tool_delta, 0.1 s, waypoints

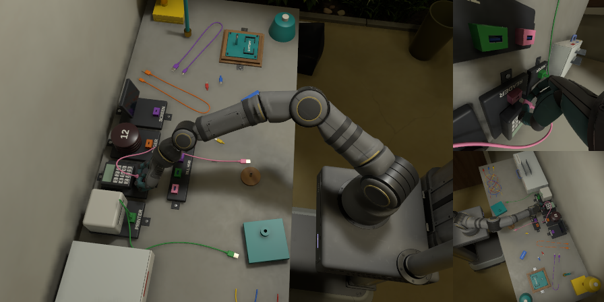R -216 999 407, -77 59 24, -9 27 -96, 1, tips 15 29 90, 16 48 92, 6 38 52. Base. Camera 1047, 4 90 44, 100 -4 0

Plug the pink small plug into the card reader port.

R502500502500500500499t501507497i501493496m500500501 B500500500
